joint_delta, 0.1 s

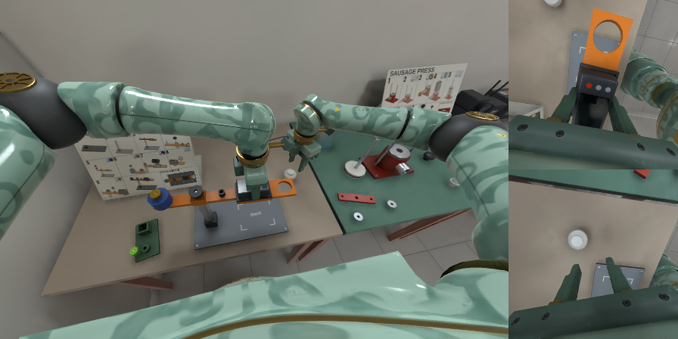R joints 77 45 -88 97 -132 98 92, 465 -237 151, -1 0 -100, -94 -35 1, 42. L joints 97 2 -102 98 119 -91 30, 356 -60 222, 0 -2 -100, -100 4 0, 51. Torso joints 440. Base. Camera 109 -14 624, 60 -11 -79, -19 -98 0

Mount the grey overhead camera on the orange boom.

L500500498493501502505490 B500500500
